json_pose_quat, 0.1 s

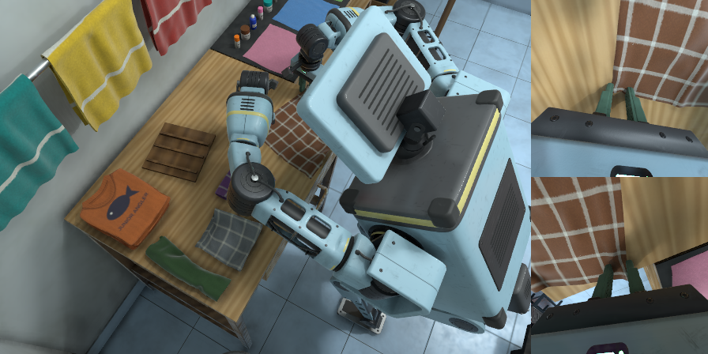R 522 -236 813, 0 -1 -100, 98 -19 0, 24. L 578 -22 814, 1 -1 -100, -95 31 -1, 23. Base. Camera 180 563 1811, 26 -40 -88, -86 -51 -2
{"right": {"position": [0.522, -0.236, 0.813], "rotation": [0.004, 0.770, 0.638, -0.001], "gripper": 0.024}, "left": {"position": [0.578, -0.022, 0.814], "rotation": [0.001, -0.587, 0.809, -0.005], "gripper": 0.023}, "base": [0.000, 0.000, 0.000]}

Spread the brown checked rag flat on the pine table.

{"right": {"position": [0.515, -0.235, 0.811], "rotation": [0.003, 0.770, 0.638, 0.001], "gripper": 0.021}, "left": {"position": [0.573, -0.020, 0.811], "rotation": [0.001, -0.587, 0.809, -0.004], "gripper": 0.021}}
